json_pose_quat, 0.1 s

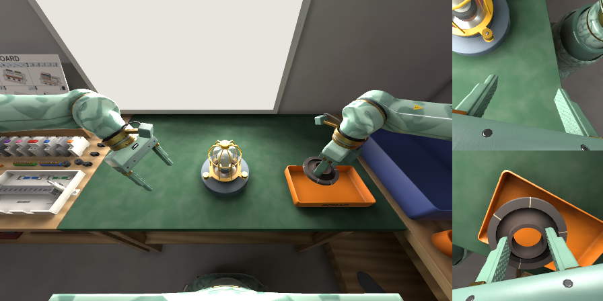R 443 -315 123, 0 0 -100, 64 -77 1, 49. L 398 194 155, -16 -40 -90, -93 37 0, 80. Base. Head 0 49. Camera 162 0 526, 66 0 -75, 0 -100 0
{"right": {"position": [0.443, -0.315, 0.123], "rotation": [0.003, 0.940, 0.340, 0.001], "gripper": 0.049}, "left": {"position": [0.398, 0.194, 0.155], "rotation": [0.185, 0.546, -0.808, 0.125], "gripper": 0.080}, "base": [0.000, 0.000, 0.000], "head": [-0.001, 0.851]}

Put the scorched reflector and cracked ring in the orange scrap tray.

{"right": {"position": [0.438, -0.337, 0.090], "rotation": [0.005, 0.940, 0.340, 0.001], "gripper": 0.039}}
